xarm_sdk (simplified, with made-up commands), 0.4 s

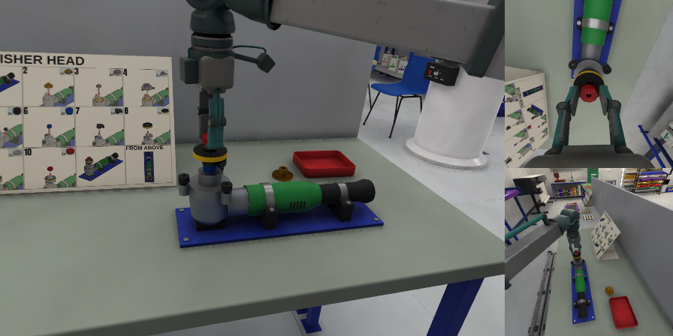R 762 -562 188, 0 0 -100, -19 98 0, 36. Base. Camera 846 -4 403, -25 -86 -44, -97 25 7
arm.set_servo_cartesian([761.9, -562.3, 187.9, -180.0, 0.0, -169.2])
arm.set_gripper_position(321)
base.move(0.0, 0.0, 0.0)

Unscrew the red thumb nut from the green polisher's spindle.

arm.set_servo_cartesian([762.1, -562.2, 187.7, -180.0, 0.0, -187.2])
arm.set_gripper_position(215)
base.move(-0.2, 0.0, 0.0)
